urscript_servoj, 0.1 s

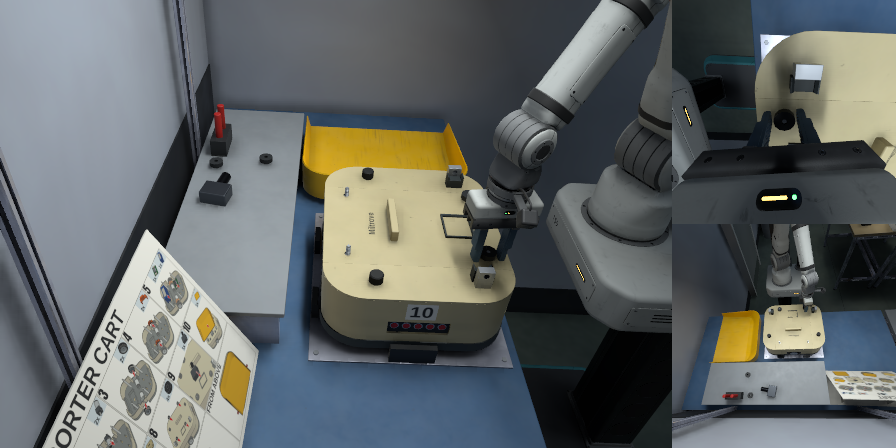R joints -27 12 135 0 33 110, 375 160 157, 0 0 -100, 99 13 0, 35. Torso joints 577. Base. Camera 664 857 769, -3 -78 -63, -100 -1 6
servoj([-0.4726, 0.2007, 2.3573, -0.0056, 0.5805, 1.9159])
rq_move(174)
set_torso([0.577])
set_base([0.000, 0.000, 0.0000])

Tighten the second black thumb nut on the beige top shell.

servoj([-0.4709, 0.1997, 2.3589, -0.0016, 0.5785, 1.3699])
